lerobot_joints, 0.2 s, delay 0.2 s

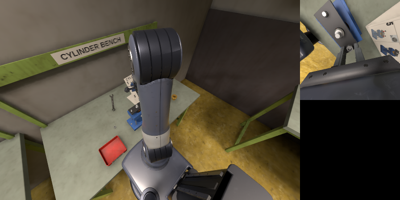R joints 27 18 111 0 51 80, 351 -151 212, 0 0 -100, 96 -29 0, 26. Torso joints 541. Base. Camera -4 102 780, 46 -42 -78, -68 -73 0
{"j1.pos": 27.3, "j2.pos": 18.5, "j3.pos": 110.7, "j4.pos": -0.3, "j5.pos": 50.9, "j6.pos": 79.7, "grip.pos": 24, "t1.pos": 541.2, "forward.pos": 0.0, "left.pos": 0.0, "turn_left.pos": 0.0}

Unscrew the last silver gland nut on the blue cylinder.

{"j1.pos": 27.2, "j2.pos": 18.4, "j3.pos": 110.9, "j4.pos": -0.4, "j5.pos": 50.5, "j6.pos": 131.5, "grip.pos": 0, "t1.pos": 541.1, "forward.pos": 0.0, "left.pos": 0.0, "turn_left.pos": 0.0}
